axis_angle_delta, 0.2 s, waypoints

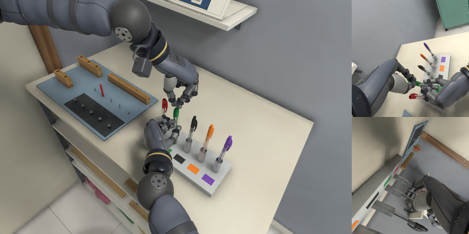R 540 32 101, 98 -3 -18, 3 100 0, 7, tips 15 36 125, 23 57 125, 6 57 126, -10 41 61, -22 40 55. L 545 31 194, 4 5 -100, -70 71 1, 0, tips 15 -38 124, 23 -49 125, 7 -56 125, -10 -40 65, -21 -39 58. Base. Camera 214 -182 553, 58 38 -72, 61 -79 8

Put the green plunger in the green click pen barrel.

right gripper: 0.0; thumb: 0.0 0.6 -0.2; index: 0.0 -0.2 -0.1; middle: 0.0 -0.2 -0.1; ring: 0.0 0.0 0.0; little: 0.0 0.0 0.0
left position: 0.0 0.0 -0.3; thumb: 0.0 -0.2 -0.1; index: 0.1 -0.4 0.1; middle: 0.0 0.1 0.0; ring: 0.0 0.0 0.1; little: 0.0 0.0 0.0
base: 0.0 0.0 0.0
